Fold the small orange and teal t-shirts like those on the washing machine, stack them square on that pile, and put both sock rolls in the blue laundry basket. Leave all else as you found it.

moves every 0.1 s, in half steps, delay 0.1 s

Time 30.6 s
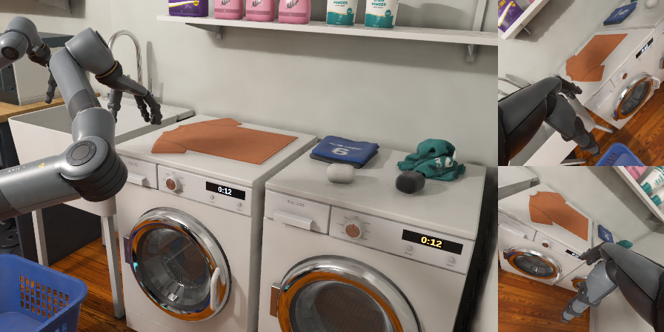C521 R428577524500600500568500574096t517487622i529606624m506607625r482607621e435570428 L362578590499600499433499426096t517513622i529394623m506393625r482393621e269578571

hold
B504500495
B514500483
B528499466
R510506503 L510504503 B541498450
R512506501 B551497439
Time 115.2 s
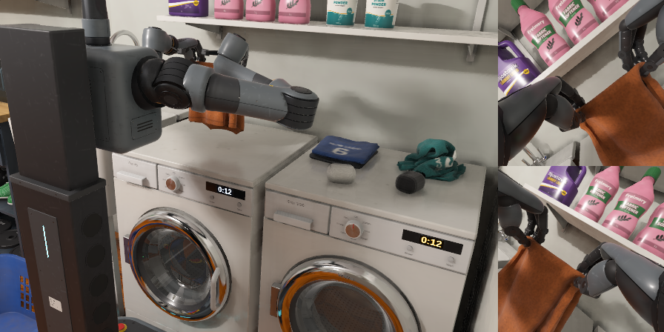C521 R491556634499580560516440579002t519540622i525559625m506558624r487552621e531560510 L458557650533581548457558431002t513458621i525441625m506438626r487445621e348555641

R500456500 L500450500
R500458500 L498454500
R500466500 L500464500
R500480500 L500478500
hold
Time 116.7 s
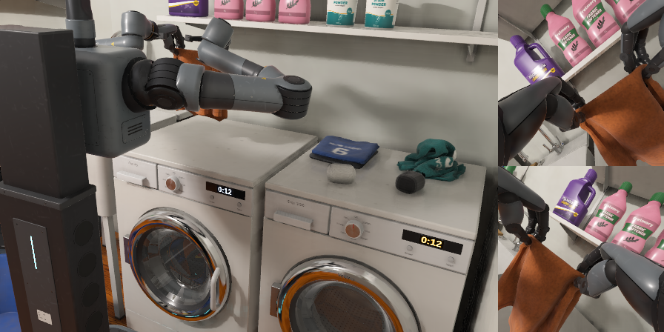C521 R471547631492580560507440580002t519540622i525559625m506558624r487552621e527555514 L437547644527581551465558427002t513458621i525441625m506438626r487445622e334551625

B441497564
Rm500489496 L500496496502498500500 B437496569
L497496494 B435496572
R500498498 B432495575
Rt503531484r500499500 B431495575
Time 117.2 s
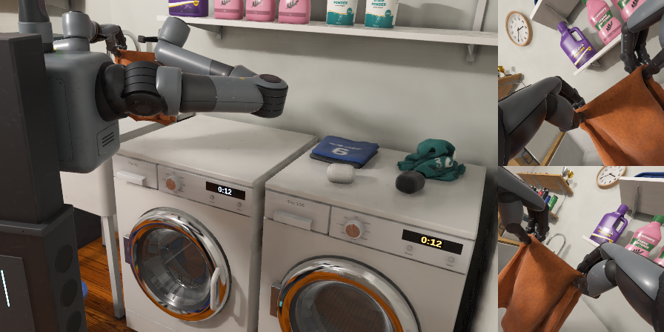C521 R429547614478580556487440579002t519540622i525559625m506557624r487552621e513556516 L392547618513581557485559420002t512458621i525441625m506438626r487445622e299551576

B432495573
Ri498477490 B435495569
B439496566
Rm500489495 B443496561
Rt502532483 L502502504 B449497554
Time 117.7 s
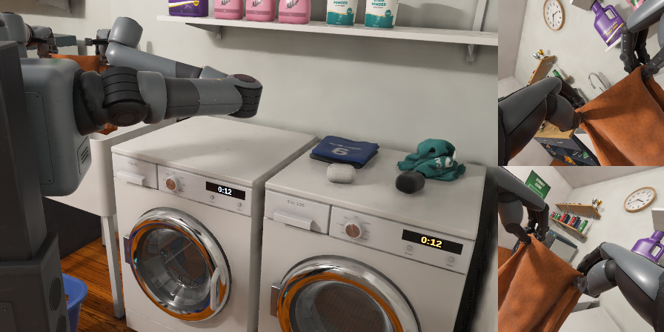C521 R390547585463580548466440573001t520540622i525559625m506557624r487551621e497556514 L354547578497581559507559419002t512458621i525441625m506438626r487445622e275551512

B456497546
Ri498476489 L502500502 B465498536
R505502506r500499500 B474499526
L503504508 B484499515
L505502508 B493499507
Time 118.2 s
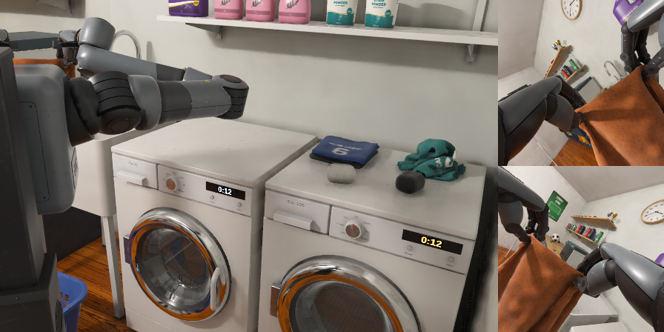C521 R374547564457579543456440567001t520540622i525559625m506557624r487551621e489555509 L339547552489581558519559422002t512458621i525441625m506438626r487445622e270551471

B499499500
R500502504 B501499494
B501499488
B500499481
L502498498 B500499474
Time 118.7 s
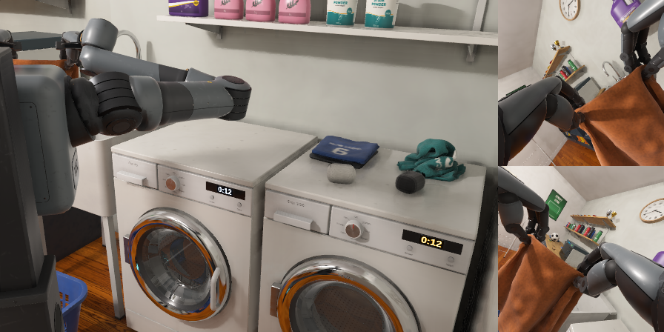C521 R377547565458580543457440568001t520540622i525559625m506557624r487551621e491555506 L342547554490581558517559421002t512458621i525441625m506438626r487445622e271551472

L504500500 B500499467
R502500500 B500499461
B500499456
R502500500 L502498500500502500500 B500499451
B500499447
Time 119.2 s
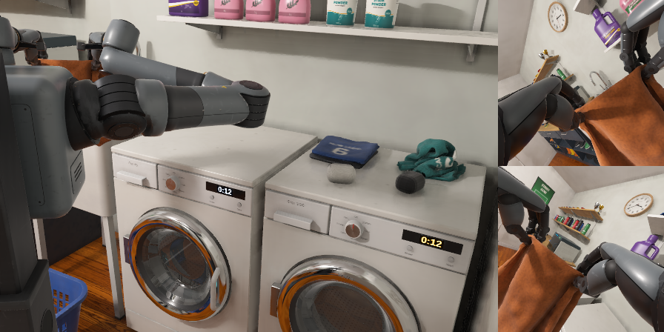C521 R397547565464580549467440573001t520540622i525559625m506557624r487551621e501555492 L362547559498581559506559419002t512458621i525441625m506438626r487445622e278551487

B500499441
B499499437
R502500500 B499499432
B500499429
R502498498500502500500 B500499425
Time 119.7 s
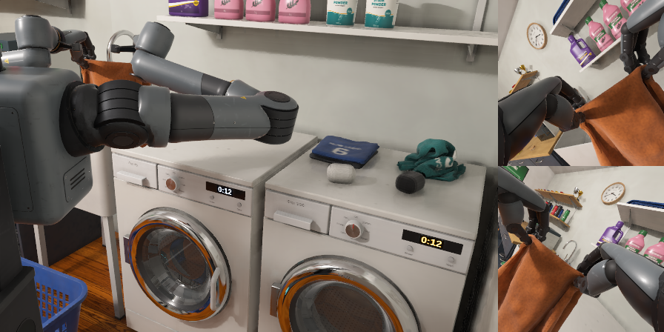C521 R434547558478580556487440579001t519540622i525559625m506557624r487551621e516555459 L398547562514581557484559421002t513458621i525441625m506438626r487445622e300551515

B499499423
R500500498 B499499421
B499499417
Lr500502499 B499499415
L502500498 B499499414
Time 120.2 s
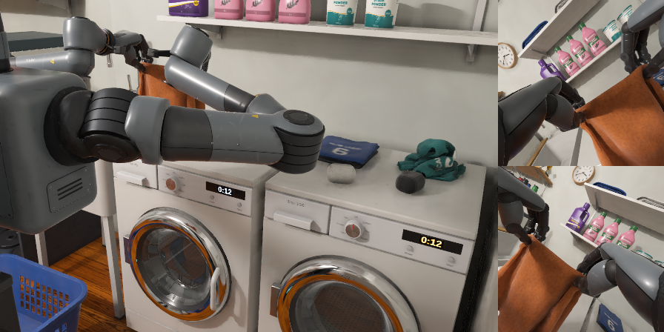C521 R469547541494580560509440580001t518540622i525559625m506557625r487551621e521555428 L435547555529581551463559428002t513458622i525441625m506439626r487446622e325551534

B499499414
Li498522490 B499499414
B499499414
B499499415
B499499416
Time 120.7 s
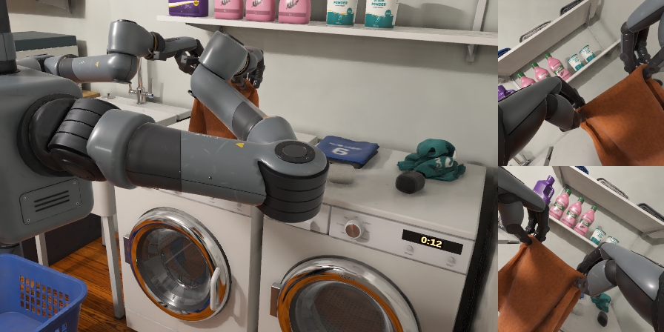C521 R502547509514580559534440573002t517540622i525559625m506558625r487551621e515555386 L475547533543581539442559443002t514458622i525441625m506439626r487446622e364551549

Rm500488494 B499498418
B499498420
B499498422
B499498425
B499498429
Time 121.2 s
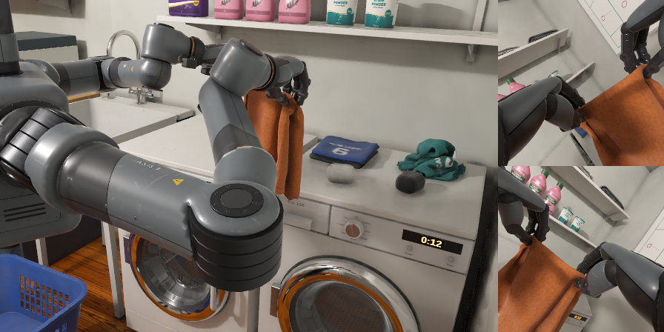C521 R523547472531580552555440559002t517541622i525559625m506558625r487551621e498555350 L504547503553581525428559463002t514458622i525441625m506439626r487446622e403551551

B499498433
B499498437
B499498441
L498498502 B499498446
R498498502 B499498451
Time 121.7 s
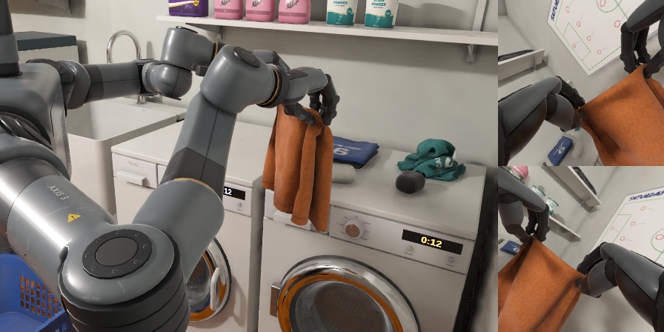C521 R531547438542580543567440544002t516541622i525559625m506559625r487551621e476555325 L519547473558581511421559482002t515458622i525441625m506439626r487446621e434551543

L498500502 B500498457
B500498462
R500500502 B499498468
R500500502 B499498475
B499498480
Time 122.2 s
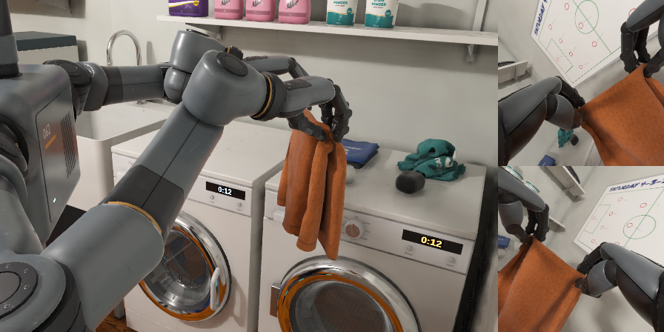C521 R531547417548580536573440534002t515541622i525558625m506559625r487551621e460555312 L525547453559581502419559493002t515458622i525440625m506439626r487447621e452552535

B499498486
R500500502 L500500504 B499498492
Le496490504 B500498499
B504498507
L498498500 B512498518
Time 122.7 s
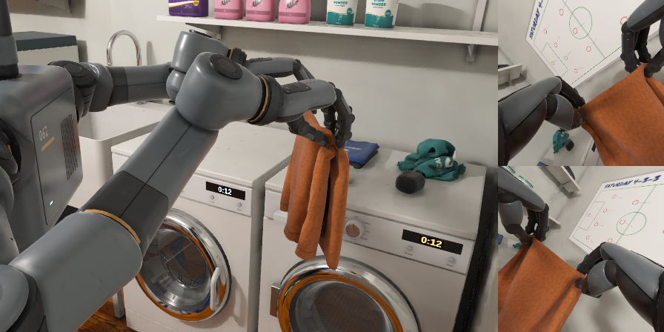C521 R531547412550580535574440531002t515541622i525558625m506559625r487551621e455556309 L527547449559581500419559496002t515458622i525440625m506440626r487447621e457551532

B520498532
R506504503500498500500 L506504501 B528499549
B534501565
R505502508 L505502508 B541502575
R499498508 L499500508 B548504580
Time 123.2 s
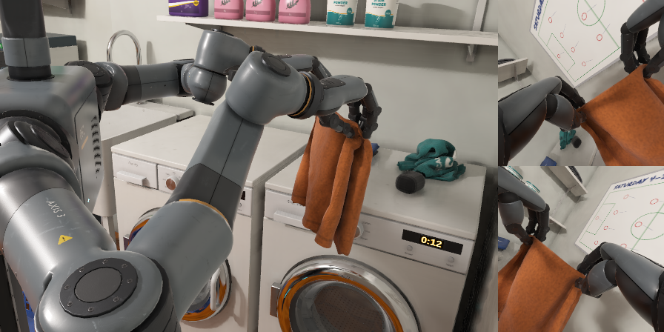C521 R546547428546579540570440539002t515541622i525558625m506559625r487551621e476556316 L538547463558581506420559489002t515458622i525440625m506440626r487447621e461550539

Re500492500 B553505584
R504502504 B556506587
L500500502500498500500 B561507589
B563508589
B565508588
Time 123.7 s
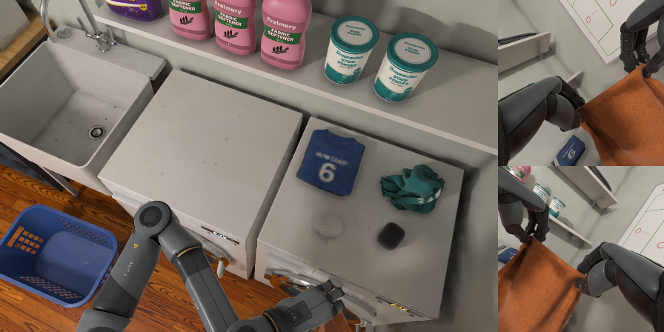C563 R561696244528579554551440562002t516541622i525558625m506559625r487551621e536704112 L540696273552581528430559459002t514458622i525441625m506439626r487447621e441699314

B566508586
B565508583
Lt508469484 B563508579
B560507573
B555506565
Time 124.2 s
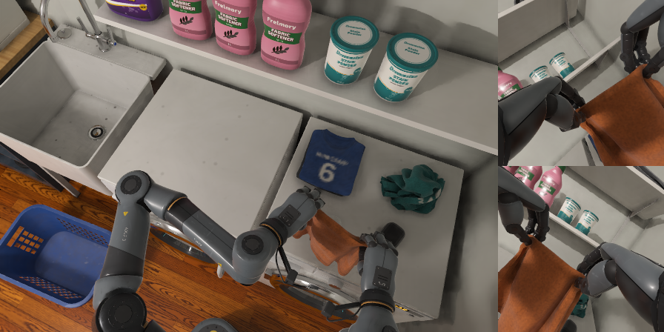C563 R563696306509580560529440575001t517541622i525558625m506559625r487551621e580704173 L534696327540581543446559439002t514458622i525441625m506439626r487447621e427699334

B551506559
R498496494 Lr500502500 B546505553
B539504543
L500498496t508469483 B533504534
R500498492 B526503526
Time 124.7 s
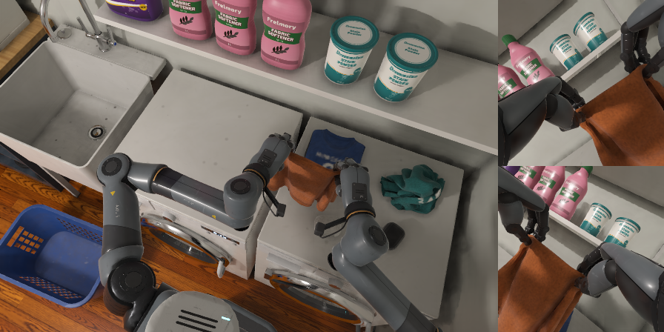C563 R553696349496580560512440579001t517541622i525558625m506558625r487551621e600704226 L520696363530581550461558429002t513458622i525441625m506439626r487447622e413699347

Lr500501499 B518503515
L500498494 B510502504
R502496492 L502496492500500500500
hold
hold
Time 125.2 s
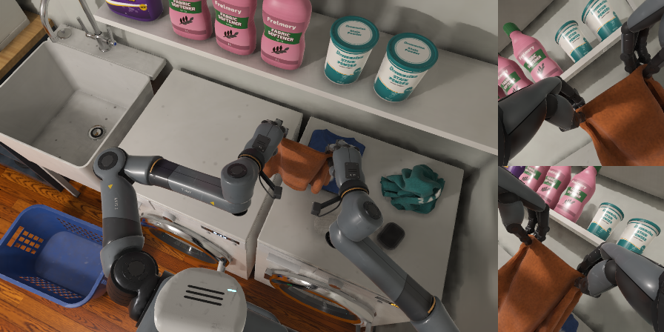C563 R551696358493580560508440580001t517541622i525558625m506558625r487551621e604704242 L517696371528581551464558427002t513458622i525441625m506439626r487447621e410699351

hold
hold
hold
hold
hold
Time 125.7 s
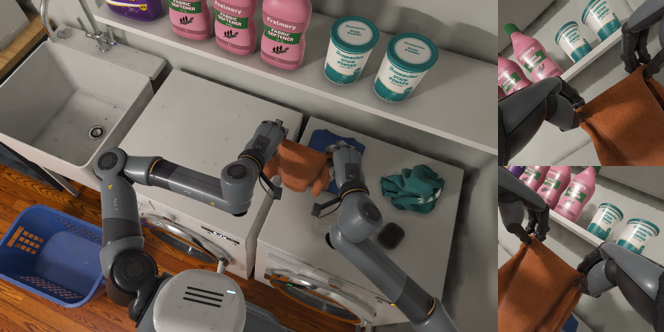C563 R551696358493580560508440580001t517541622i525558625m506558625r487551621e604704241 L517696371528581551465558427002t513458622i525441625m506439626r487447621e410699351

hold
hold
B500500500
hold
hold
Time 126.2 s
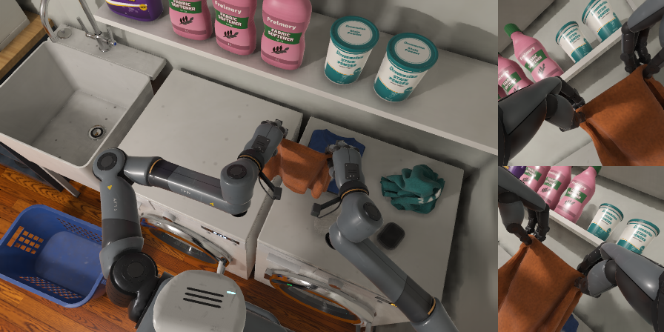C563 R551696358493580560508440580001t517541622i525558625m506558625r487551621e604704241 L516696371528581552465558427002t513458622i525441625m506439626r487447621e410699351

hold
hold
hold
hold
hold
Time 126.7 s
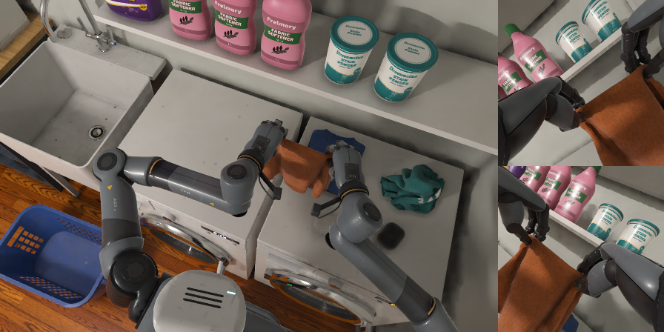C563 R551696358493579560508440580001t517541622i525558625m506558625r487551621e604704241 L516696371528581552465558427002t513458622i525441625m506439626r487447621e410699351

hold
hold
hold
hold
hold
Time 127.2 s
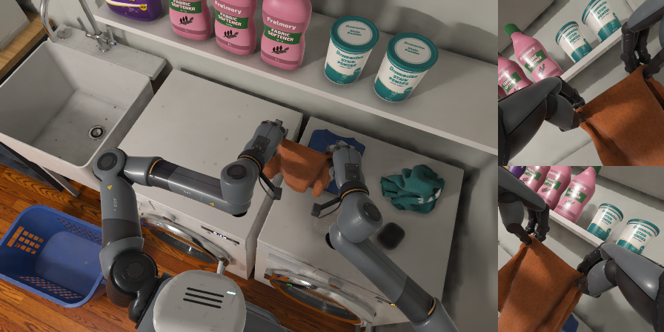C563 R551696358493579560508440580001t517541622i525558625m506558625r487551621e604704241 L517696371528581552465558427002t513458622i525441625m506439626r487447621e410699351

hold
hold
hold
hold
hold
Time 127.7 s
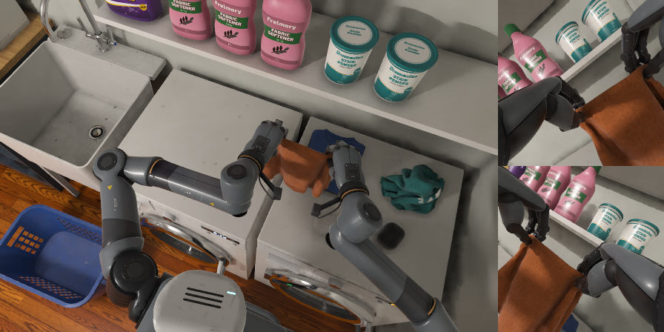C563 R551696358493579560508440580001t517541622i525558625m506558625r487551621e604704241 L517696371528581552465558427002t513458622i525441625m506439626r487447621e410699351

hold
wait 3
R512506500506502498500 L512506500504500498500
R524512500510504498500 L526512502510500494500
R538520502516506498500 L540520506516500492500
R548522506520508496500 L550524510520502492500
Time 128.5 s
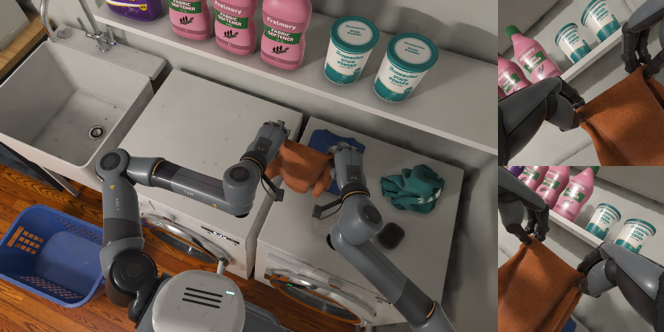C563 R553697358495577563508437577001t517541622i525558625m506558625r487551621e604706239 L519697371529579554466562429002t513458622i525441625m506439626r487447621e412700351

R548522510522508494500 L550522516522502490500
R546520514522508494500 L546520520522500490500
R542518518520508496500 L542516522520500490500
R540514522518506496500 L542512524518502490500e528510502
R540510526516502496500 L542510528514502492500e528506502
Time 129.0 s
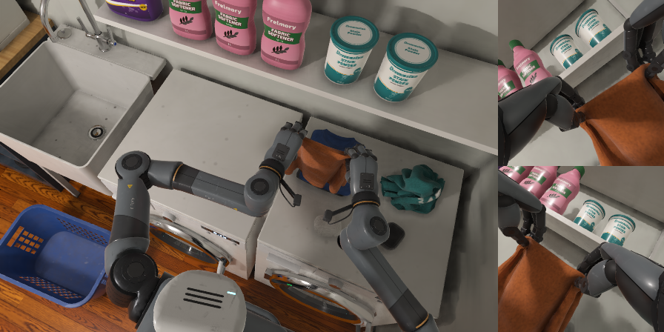C563 R566702361503564577510423563001t517541622i525558625m506558625r487551621e601720233 L532702376536564568471577443002t513458621i525441625m506439626r487447621e421707353

R540508532512500498500 L542508532510502494500e530506502
R542508536512500498500 L540506536510500496500e530504502
R542504540512500498500 L540504540510500494500e528500502
R540504542512500498500 L538504542510500494500
R536502544512500498500 L536504544508500494500
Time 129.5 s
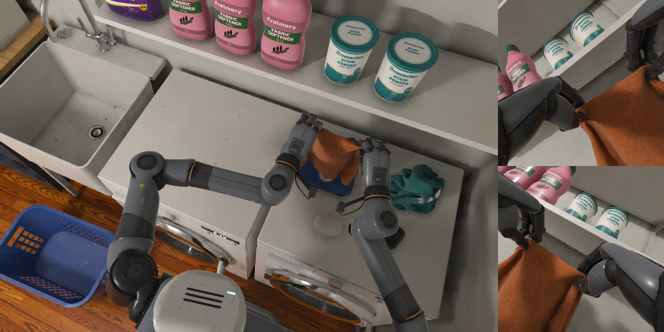C563 R577704371505554584509416554001t517541622i525559625m506558625r487551621e597731237 L544704385539554574476584452001t513457621i525441625m506439626r487447621e430707353

R532504546510502500500 L530504546508500496500
R528502546510502500500 L526502546508502496500
R524500548506500498500 L522500548506502496500
R520498548 L520498550e520492500
R520498548 L520498548e522488500
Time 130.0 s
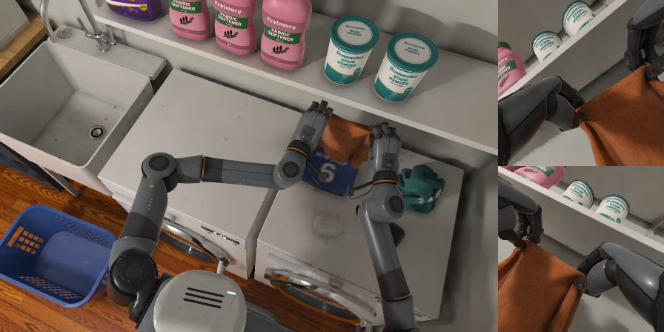C563 R586705384506547588508412547001t517541622i525559625m506559625r487551621e591738249 L553705398541547578479588458001t513457621i525441625m506438626r487447621e437709353

R522500548 L520498548e522494498
R522500548 L520498548e526496498
R522500550 L520498550e528494498
R520498550 L522500550e530494496
R522498550 L520498550e536494496
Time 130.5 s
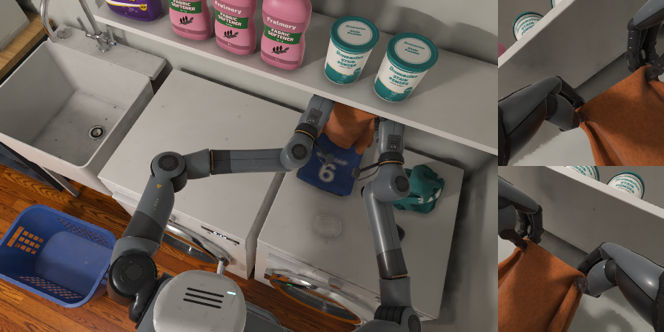C563 R593705399506547588508412547001t517541622i525559625m506559625r487551621e588735264 L559705413541547578479588458001t513457621i525441625m506438626r487447621e445706352

R522498550 L520498550e538494494
R522498550 L522498550e538494490
R522498550 L522500550e542494488
R522500548 L520500550e544494486
R518498540 L518498542
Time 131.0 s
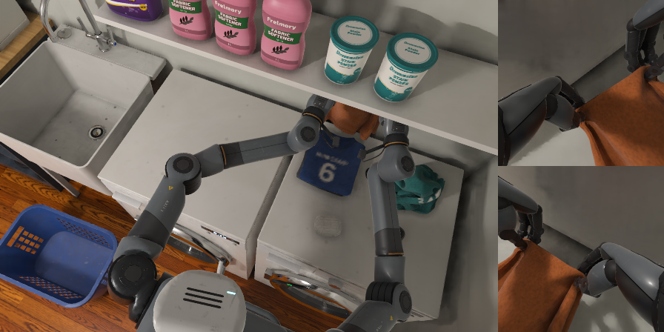C563 R598705411506547588508412547001t517541622i525559625m506559625r487551621e584731275 L565705426541547578479588458001t513457621i525441625m506438626r487447621e454705350

R512498530 L512498530
R506498514 L506498514
L500498504
hold
R500498500
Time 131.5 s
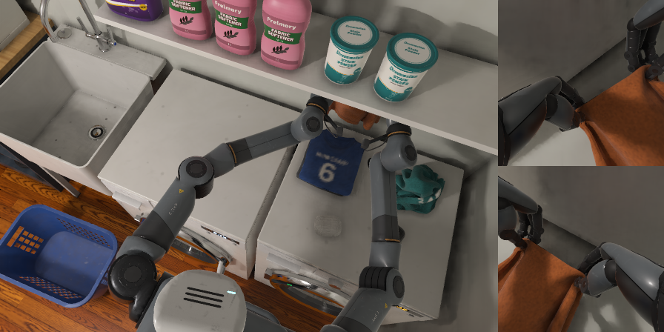C563 R601705418506547588508412547001t517541622i525559625m506559625r487551621e580728282 L568705433542547578479588458001t513457621i525441625m506438626r487447621e461704347

hold
hold
hold
hold
hold
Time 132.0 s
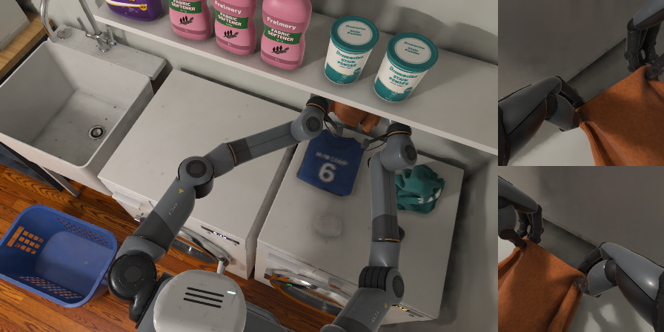C563 R601705419506547588508412547001t517541622i525559625m506559625r487551621e580728282 L568705433542547578479588458001t513457621i525441625m506438626r487447621e461704347

hold
hold
hold
hold
hold
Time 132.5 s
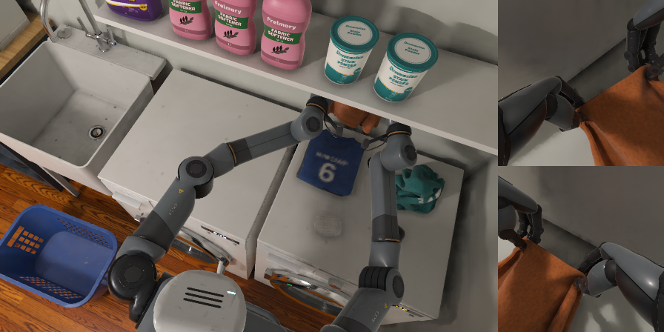C563 R601705418506547588508412547001t517541622i525559625m506559625r487551621e580728282 L568705433542547578479588458001t513457621i525441625m506438626r487447621e461704347

hold
hold
hold
hold
hold
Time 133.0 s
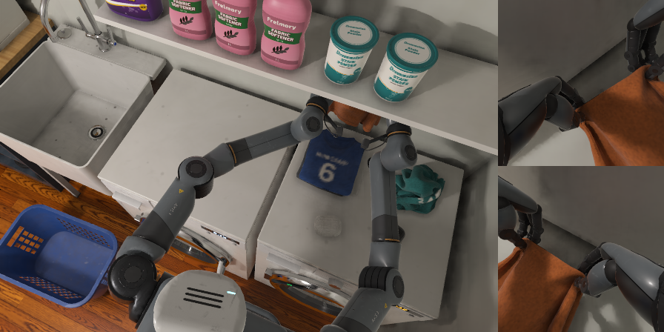C563 R601705418506547588508412547001t517541622i525559625m506559625r487551621e580728282 L568705433542547578479588458001t513457621i525441625m506438626r487447621e461704347

hold
hold
hold
hold
hold
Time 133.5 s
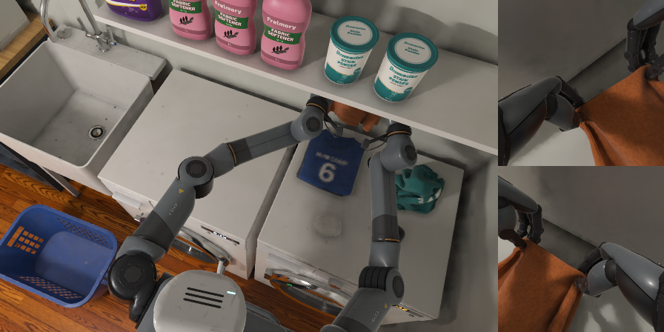C563 R601705418506547588508412547001t517541622i525559625m506559625r487551621e580728282 L568705433542547578479588458001t513457621i525441625m506438626r487447621e461704347

hold
hold
hold
R496506494 L498506494
R494514488 L494514488498500500500
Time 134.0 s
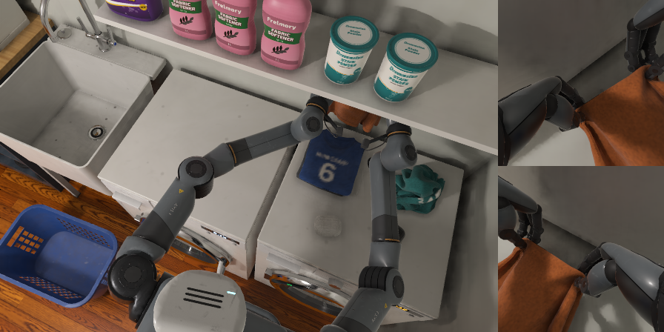C563 R601705418506547588508412547001t517541622i525559625m506559625r487551621e580728282 L568705433542547578479588458001t513457621i525441625m506438626r487447621e461704347

R492520482498500500500 L492520482496500502500
R490524478496500502500 L490524480
R490528476494500502500 L490526476496500502500
R490526476494500500500 L490526476494500502500
R490526474494500500500 L488524476494500504500
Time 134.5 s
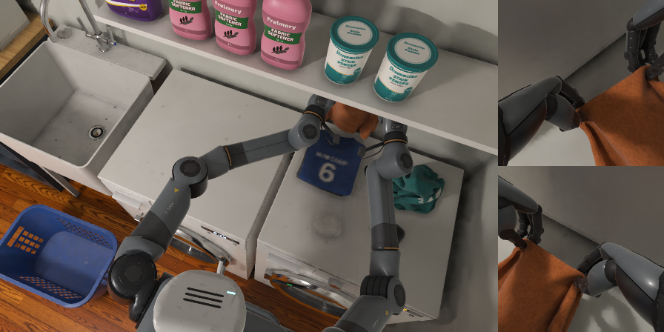C563 R599711414506550587509413549001t517541622i525559625m506558625r487551621e582732277 L566711428541550576478587456001t513457621i525441625m506438626r487447621e457707349

R488526474492500502500 L488526476494500504500
R488524476490500502500 L488524476492498504500e480506504
R488524476490498502500 L490524474492500504500e484502506
R490524474492498502500 L490524474492500504500
R490524474492500502500 L490524474492500504500
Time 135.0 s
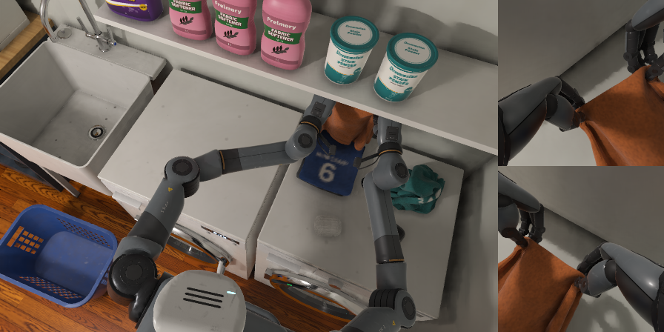C563 R596718407505556583510417556001t517541622i525558625m506558625r487551621e587733268 L563718422539556573475583450001t513457621i525441625m506438626r487447621e451709350

R488524474492500500500e522488470 L490524474492500504500
R488524474492500500500e522486472 L488524476492500504500
R488524474490500502500e516490474 L488524476492500504500
R488522476490500502500e514492476 L488522474492500504500
R488522476492498502500e514490476 L488522474492500504500
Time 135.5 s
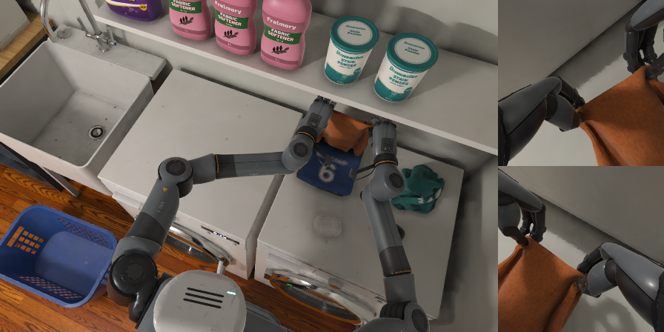C563 R593725400505563578511422562001t517541622i525558625m506558625r487551621e592731260 L560725415537563569472578444002t513457621i525441625m506438626r487447621e446712351

R490524474492498502500e514490474 L488524476492500504500
R488524474490500500500 L490524474492500504500
R488524474490500500500 L490522474492500504500
R490518478494500502500 L490518480494500504500
R492514484496500502500 L492512486496500504500
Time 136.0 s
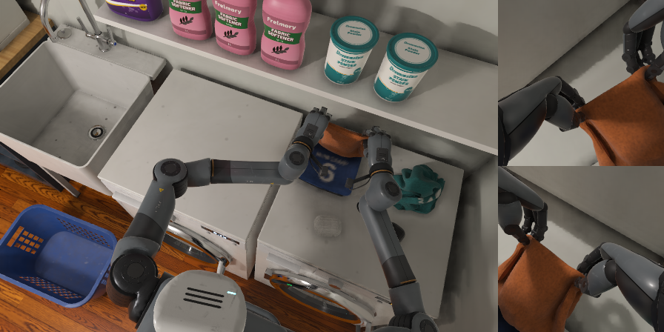C563 R590731393504569572512428568001t517541622i525558625m506558625r487551621e595728254 L557731407535569564469572438002t513457621i525441625m506439626r487447621e442714351

R496506492496500500500 L498508492
L500502496
hold
hold
hold
hold
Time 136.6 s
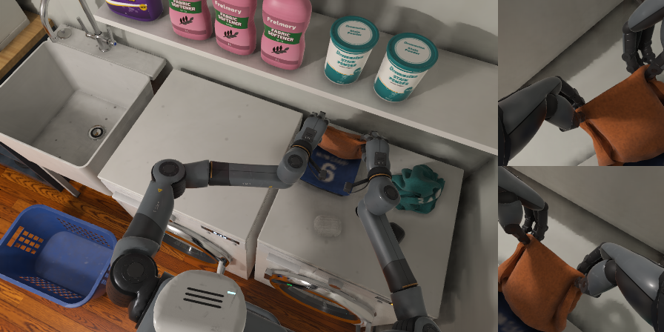C563 R589733390504571571512429570001t517541622i525558625m506558625r487551621e596728252 L556733405534571562468571437002t513457621i525441625m506439626r487447621e441715351

R500498500
hold
R500498500
hold
L500500500
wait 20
R496506492498500500500 L496506492498500500500
R492512484496500502500 L492512484494500502500
R490520476492500502500 L488520476492498504500e492498502
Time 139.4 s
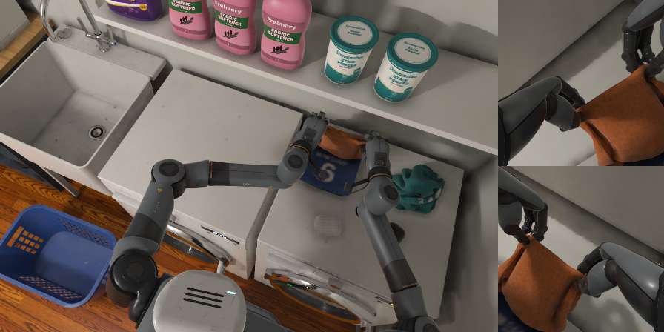C563 R589734390504571570512430570001t517541622i525558625m506558625r487551621e597728251 L555734405534571562468570437002t513457621i525441625m506439626r487447621e441715351

R488526470490500502500 L488526472492498504500e490502500
R486528470490500502500 L488528470492500504500
R486530470490500502500 L488530472490500506500
R488532472488500500500 L488530474490500506500
R488532472488500502500 L488532472490500504500
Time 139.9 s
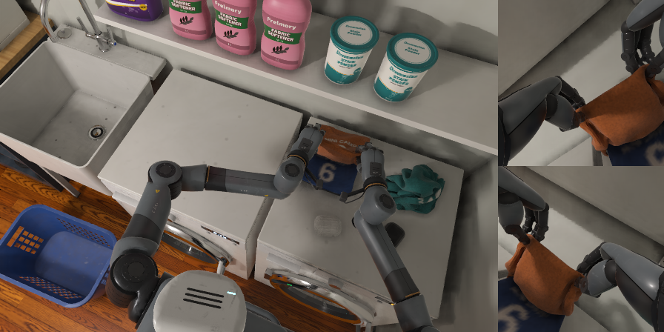C563 R585741382502576564514436576001t517541622i525558625m506558625r487551621e598726245 L552741397530577556466564431002t513458621i525441625m506439626r487447621e438717351

R488530474490498502500 L488532472490500504500
R488532474490498502500 L488532474490500506500
R490532476488500502500 L490534476490500506500e494508498
R490534476488500502500 L490534478490500506500e494504500
R488534478490500502500 L490534478490500504500e494508498
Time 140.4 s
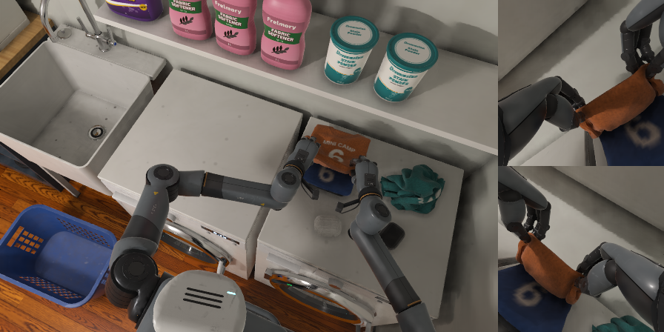C563 R582750375501583556514444582001t517541622i524558625m506558625r487551621e600724241 L549750390527583549463556426002t513458621i525441625m506439626r487447621e436720350

R490536478490500502500 L490534478492500504500e494510496
R490536478490500500500 L490536478492500504500
R490536478490500500500 L492538478490500506500
R492530484492500502500 L494530484492500504500
R496522488494500502500 L494522488494500502500
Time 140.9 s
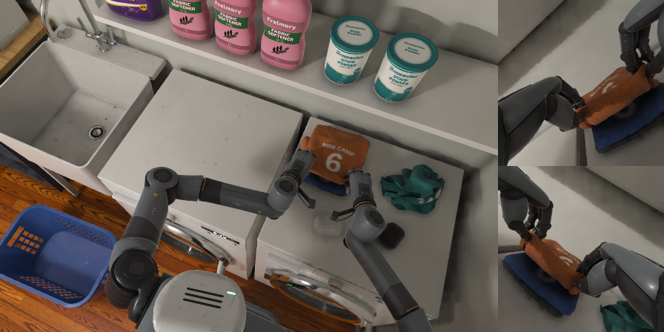C563 R580760369500587548515452586001t517541622i524558625m506558625r487551621e600724238 L546760384523588542460548422002t513458622i525441625m506439626r487447621e434723349

R496514494 L496512494496500502500
R498504498498500500500
hold
hold
hold
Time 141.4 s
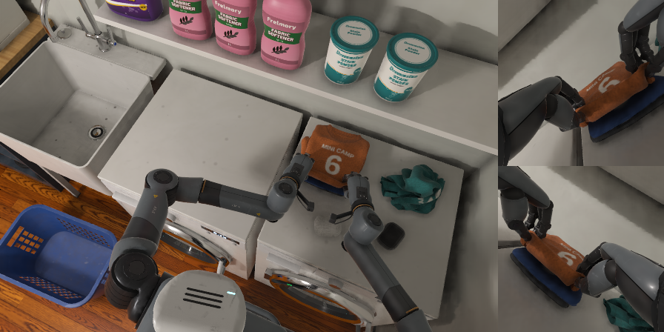C563 R579763367499589546515455588001t517541622i524558625m506558625r487551621e600724238 L545763382522589539460545420002t513458622i525441625m506439626r487447621e434724348

hold
R496506494 L498506494
R494512490 L494512490
R492516488 L492516488
R492514488 L492514488
L494510492
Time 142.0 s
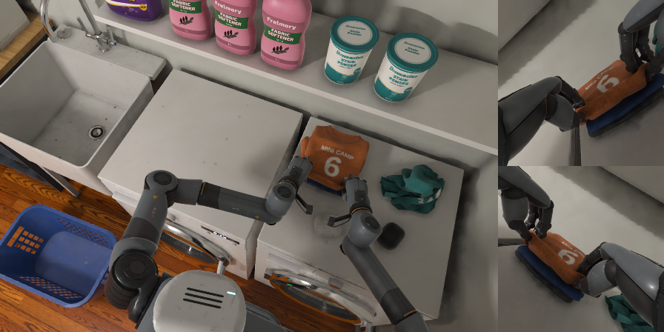C563 R578765365499589546515455588001t517541622i524558625m506558625r487551621e599725236 L544766380522589540460545420002t513458622i525441625m506439626r487447621e433725348

R498504498
hold
R500502500
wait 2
Rt504530485i498478491m500489495 L500502500500500500500t508471485i498521491m500514494
Rt502519492i499485494m500492497r500503500 Lt506482493i499514495m500511496r500499500
Rt500501499i500497498m500499499r499508500 Lt504500500i500504499m500504498r500495500
